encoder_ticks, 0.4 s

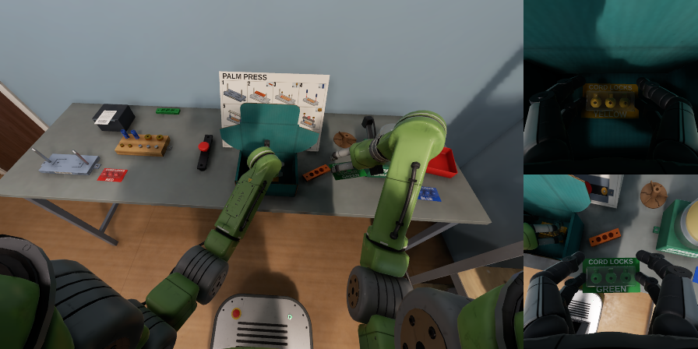R joints 11 -29 86 78 64 -137 124, 514 -235 203, 47 11 -88, 22 -98 0, 72, tips 18 -44 147, 18 44 146, -18 45 146, -18 -45 147. L joints -25 -6 48 66 14 -92 140, 605 9 32, 56 -2 -83, -4 -100 0, 72, tips 18 44 147, 18 -44 147, -18 -44 147, -18 44 147. Torso joints 617. Base. Head 3 54. Camera 105 3 694, 58 3 -81, 5 -100 0
2178,1714,3031,2930,2777,484,3461,72,18,-44,147,18,44,146,-18,45,146,-18,-45,147,1758,1982,2599,2799,2210,1003,3636,72,18,44,147,18,-44,147,-18,-44,147,-18,44,147,617,0,0,2048,2082,2667

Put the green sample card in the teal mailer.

2178,1714,3031,2930,2777,484,3461,73,18,-44,147,18,44,146,-18,39,147,-18,-38,147,1758,1982,2598,2799,2208,1004,3636,104,18,60,147,18,-60,147,-18,-58,148,-18,57,148,617,0,0,2048,2081,2667
